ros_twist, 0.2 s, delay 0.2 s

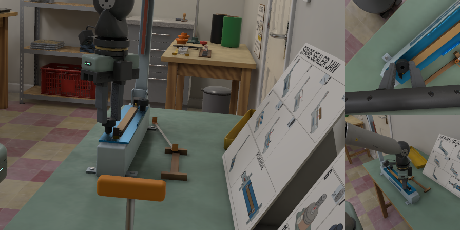R 437 -72 103, 0 0 -100, 61 79 0, 25. Base. Camera 624 -1091 360, -6 97 -23, 99 8 7

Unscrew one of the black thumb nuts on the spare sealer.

twist: {linear: {x: 0.000, y: 0.000, z: 0.000}, angular: {x: 0.00, y: 0.00, z: 0.01}}
gripper: {position: 0.035}
cmd_vel: {linear: {x: 0.000, y: 0.000}, angular: {z: 0.00}}
